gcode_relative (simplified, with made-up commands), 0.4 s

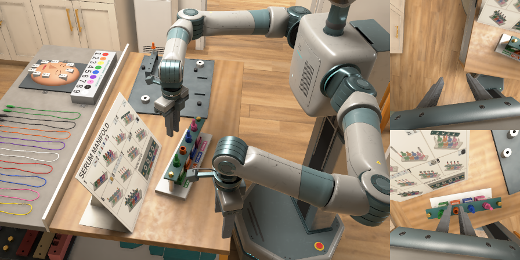R 623 67 199, 0 1 -100, -74 -67 -1, 22. L 554 519 277, 0 0 -100, 0 -100 0, 71. Base. Camera 754 1086 1181, -15 -71 -69, -98 19 2

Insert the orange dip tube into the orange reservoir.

T1 G91 G1 X-0.7 Y-96.0 Z3.1 A-0.2 B-0.2 C-0.8 S27.8
T2 G91 G1 X0.1 Y0.0 Z-0.1
